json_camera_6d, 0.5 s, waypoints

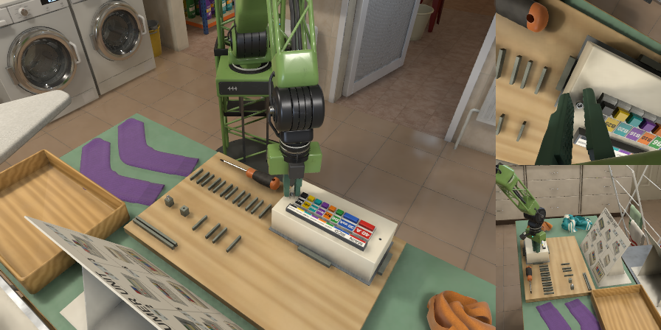R 103 71 869, 3 75 66, 100 -5 2, 14. Base. Camera 720, -3 -75 -66
{"arm": {"position": [0.103, 0.071, 0.869], "rotation": [-0.048, -0.654, 0.755, 0.998, -0.055, 0.016], "gripper": 0.014}, "base": [0.000, 0.000, 0.000]}

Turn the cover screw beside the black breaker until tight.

{"arm": {"position": [0.099, 0.071, 0.868], "rotation": [-0.740, -0.425, 0.521, 0.672, -0.504, 0.543], "gripper": 0.014}, "base": [0.000, 0.000, 0.000]}
